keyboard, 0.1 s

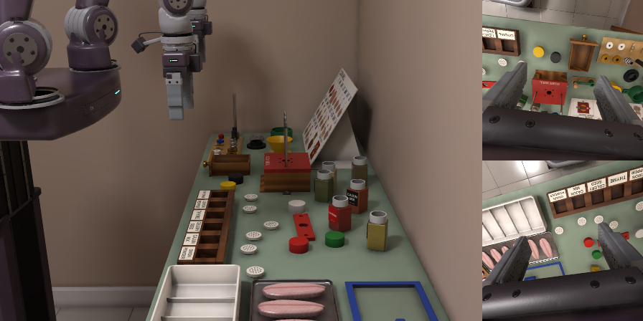R -133 284 1254, 0 100 0, 12 0 99, 94. L -137 270 1818, 0 100 0, 12 0 99, 94. Base. Camera 649, -1 31 95, 100 3 0

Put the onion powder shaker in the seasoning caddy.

R> s1 L> s1 B 5 12 0.1
